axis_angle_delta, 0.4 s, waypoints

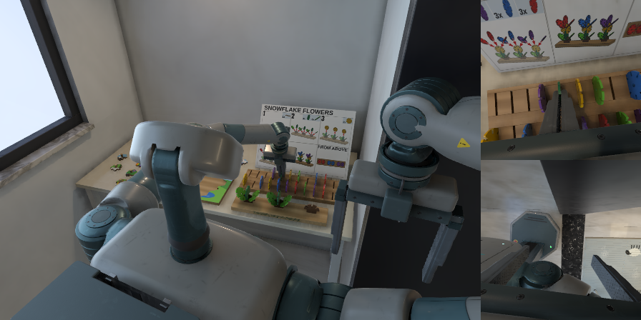R 185 -278 421, 0 0 -100, 0 -100 0, 128. L 854 128 45, 34 5 -94, 15 -99 0, 3. Base. Camera -216 -247 845, 74 40 -54, 44 -89 -5

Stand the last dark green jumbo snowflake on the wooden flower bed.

right position: 0.0 0.0 0.0; rotation: -0.64 0.77 0.03 0.1
left position: -0.6 -0.7 4.0; rotation: 0.66 0.69 0.29 0.1; gripper: 0.0
base: 0.0 0.0 0.0
